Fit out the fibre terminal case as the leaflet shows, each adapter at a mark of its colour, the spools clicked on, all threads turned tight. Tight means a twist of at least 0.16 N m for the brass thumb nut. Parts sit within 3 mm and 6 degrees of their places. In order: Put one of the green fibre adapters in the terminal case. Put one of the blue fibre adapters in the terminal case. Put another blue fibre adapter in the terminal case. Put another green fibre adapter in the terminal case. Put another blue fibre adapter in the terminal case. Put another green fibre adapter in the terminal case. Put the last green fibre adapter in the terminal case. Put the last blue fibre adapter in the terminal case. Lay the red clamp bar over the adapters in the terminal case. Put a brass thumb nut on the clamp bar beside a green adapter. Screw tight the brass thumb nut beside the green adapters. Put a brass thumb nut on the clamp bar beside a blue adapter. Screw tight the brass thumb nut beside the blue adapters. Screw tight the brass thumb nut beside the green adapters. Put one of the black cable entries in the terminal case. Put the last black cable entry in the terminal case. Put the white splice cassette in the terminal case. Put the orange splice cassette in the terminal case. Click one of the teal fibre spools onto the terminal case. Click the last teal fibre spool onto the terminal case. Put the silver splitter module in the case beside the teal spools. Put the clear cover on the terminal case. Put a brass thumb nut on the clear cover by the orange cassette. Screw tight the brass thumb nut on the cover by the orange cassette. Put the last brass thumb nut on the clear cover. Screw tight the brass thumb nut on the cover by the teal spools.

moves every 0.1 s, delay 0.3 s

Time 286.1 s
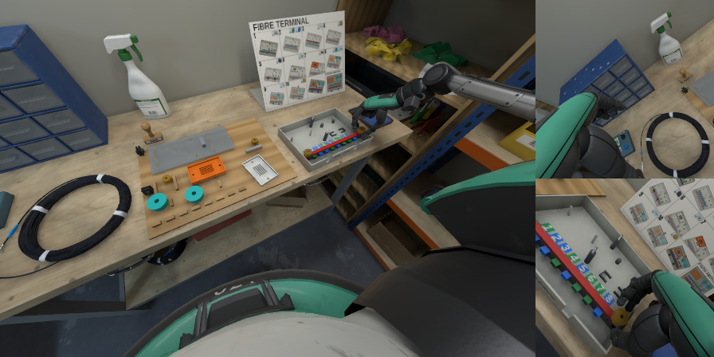C555 R582600377501600500426501567031t515523624i524570625m506570625r490540566l478540558e615536284 L382514278500600500548500412096t515512623i521394624m504394625r487393622l472396602e375524198 E482552

R500500500499467499500t500504500i500496500m500495500
R499500499
R501501499t500503500i500496500m500495500
R501501499500505499500t500503500i500497500
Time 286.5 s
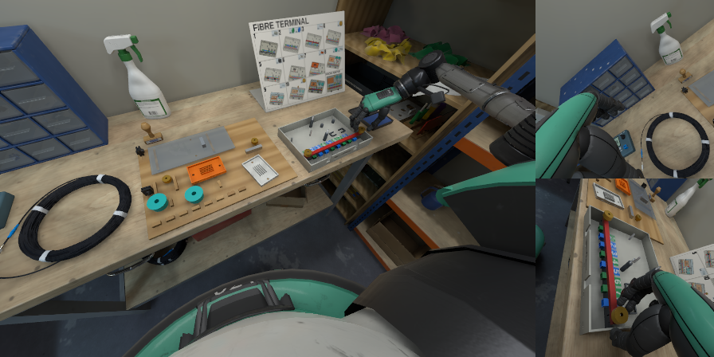C555 R583601377499600501400499492030t515524624i524569625m506569625r490540566l479539560e601543300 L382515278500600500548500412096t515512623i521394624m504394625r487393622l472396602e375524198 E482552

R500501500500522500500t500503500i500500501m501500500
R500500499499541500500i500499500m500499500l500500499
R500499499499552500500t501509498i499495499m500495498r500500497l500501498
R500498498500553501500t502517495i498491497m499491497l501500497
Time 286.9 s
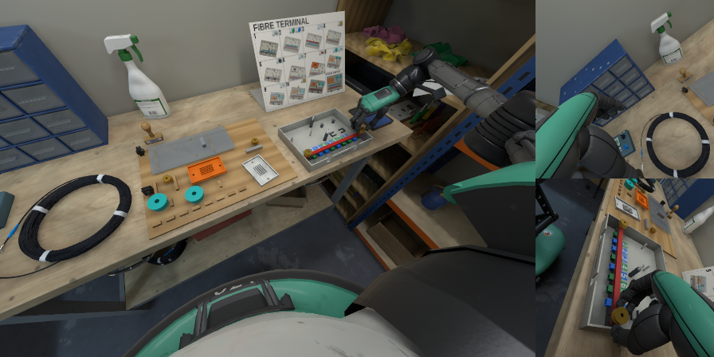C555 R582601377500600501401500483022t515528624i524565625m506564625r490540566l479539560e598543303 L382515278500600500548500412096t515512623i521394624m504394625r487393622l472396602e375524198 E482552

R498498498501550501500t504517495m500493497r500500497l501501497
R497498498501547501500t507513496i499493498m500495498r500500497
R496498498500544501500t509499502i500498500m501504502r500500502l500500502
R495498497500541502500t511496503m500507503r500500502l500500502
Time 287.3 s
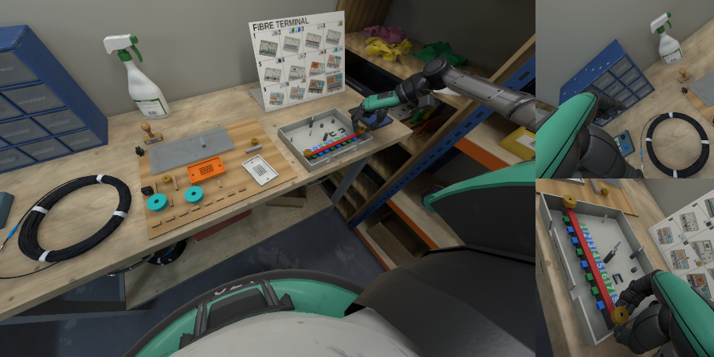C555 R583601377501600500411501546019t509529624i524565625m506561624r490540564l479539558e612539287 L382514278500600500548500412096t515512623i521394624m504394625r487393622l472396602e375524198 E482552

R495498498500538501500t510495503
R496499499500538501500t509499501r500500502l500500502
R497500500500540500500t505501500
R498500501500543500500t503503499
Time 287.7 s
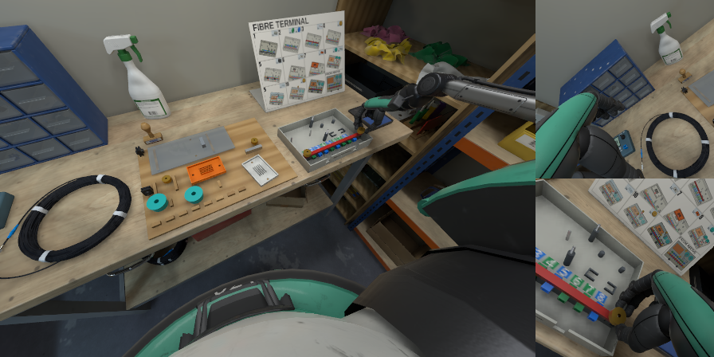C555 R583601377500600499455501590018t511530624i524564625m506561625r490540564l479539558e618532278 L382514278500600500548500412096t515512623i521394624m504394625r487393622l472396602e375524198 E482552

R499500502500547499500t498502499
R500500502500551499500t496502499e487516524
R501500502500553499500t495502499m500499500
R501499503500554499500t497503499
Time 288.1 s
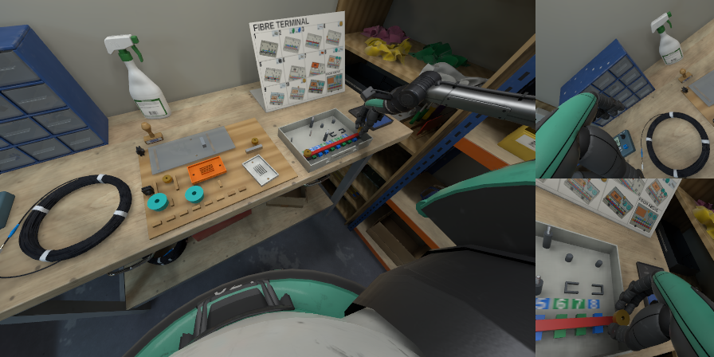C555 R582600377499600499511501599020t520529625i523563625m506564626r490540566l479539560e618532279 L382515278500600500548500412096t515512623i521394624m504394625r487393622l472396602e375524198 E482552

R501499503499554499500t498504499
R501499502499548499500t499500499i500504500m500504500e471516533
R501499501500529499500t500497499i500507500m500507500
R501499500500505499500t501496499
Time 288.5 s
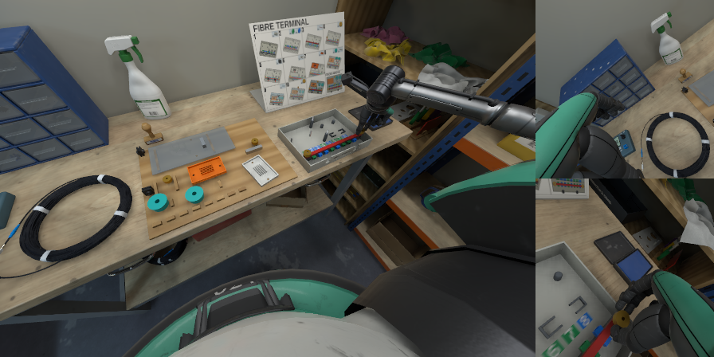C555 R582601378499600500575501566021t515527625i523563625m506563626r490540566l479539560e611540290 L382515278500600500548500412096t515512623i521394624m504394625r487393622l472396602e375524198 E482552

R500499499500477499500
R500499498500457500500t501498500
R500499498501448500500t501499501
R499499498501446501500
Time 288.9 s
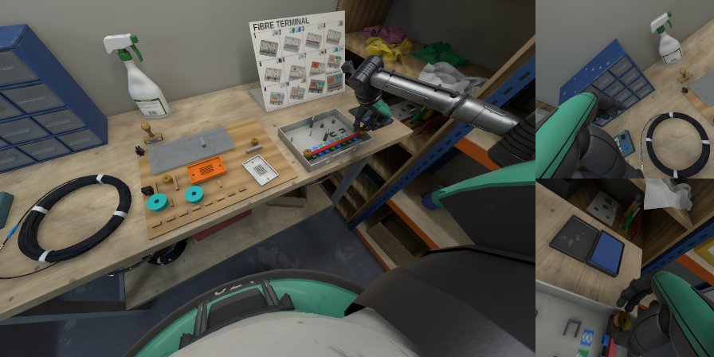C555 R582600378499600500595501530029t514525624i523569625m506569626r490540566l479539560e604544297 L382515278500600500548500412096t515512623i521394624m504394625r487393622l472396602e375524198 E482552

R498500498501446501500
R499499499501448501500
R500499499501452501500
R501499499501457501500
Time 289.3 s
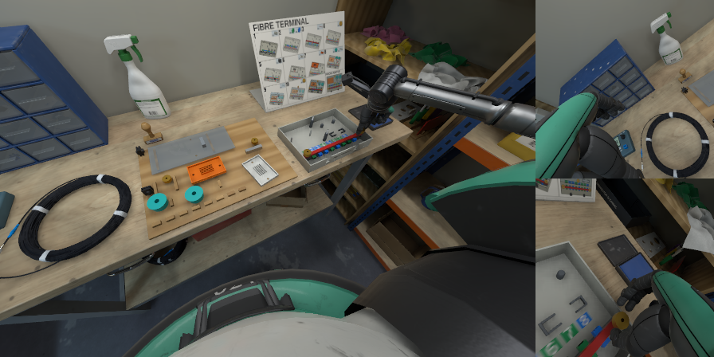C555 R582600378500600500556500583032t515523624i523570625m506570626r490540566l479539560e614537286 L382514278500600500548500412096t515512623i521394624m504394625r487393622l472396602e375524198 E482552

R502499500501460501500
R502499501501461501500
R501499501501462501500
R501499501501460501500
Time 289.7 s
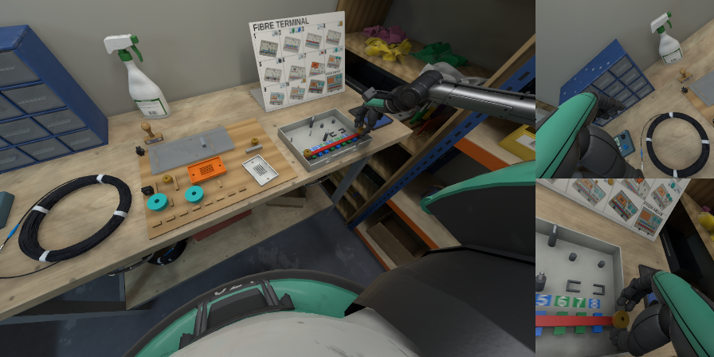C555 R582600377501600499490501599032t515523625i523570625m506570626r490540566l479539560e619532278 L382515278500600500548500412096t515512623i521394624m504394625r487393622l472396602e375524198 E482552

R501499501501457501500
R501500501501454500500
R500500501501451500500e477519536
R500501501500448500500
